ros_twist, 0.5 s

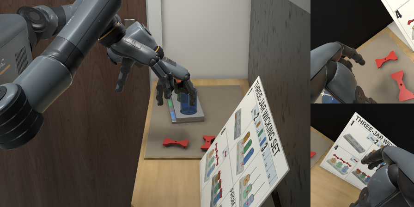R 479 -74 284, 0 0 -100, 100 0 0, 96, tips 17 -13 122, 29 106 123, 6 107 125, -18 107 121. L 530 172 133, 0 0 -100, -99 -13 -1, 51, tips 16 0 123, 28 -92 125, 6 -44 74, -13 -40 66. Base. Camera 664 -1103 753, -14 89 -44, 99 13 -4

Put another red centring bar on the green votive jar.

right_twist: {linear: {x: 0.000, y: 0.000, z: 0.000}, angular: {x: 0.00, y: 0.00, z: 0.00}}
right_gripper: {position: 0.096}
right_thumb: {thumb_x: 0.000, thumb_y: 0.000, thumb_z: 0.000}
right_index: {index_x: 0.000, index_y: 0.000, index_z: 0.000}
right_middle: {middle_x: 0.000, middle_y: 0.000, middle_z: 0.000}
right_ring: {ring_x: 0.000, ring_y: 0.000, ring_z: 0.000}
left_twist: {linear: {x: 0.006, y: -0.078, z: -0.124}, angular: {x: 0.01, y: 0.00, z: -0.41}}
left_gripper: {position: 0.051}
left_thumb: {thumb_x: 0.000, thumb_y: 0.000, thumb_z: 0.000}
left_index: {index_x: 0.000, index_y: 0.000, index_z: 0.000}
left_middle: {middle_x: 0.000, middle_y: 0.000, middle_z: 0.000}
left_ring: {ring_x: 0.000, ring_y: 0.000, ring_z: 0.000}
cmd_vel: {linear: {x: 0.000, y: 0.000}, angular: {z: 0.000}}
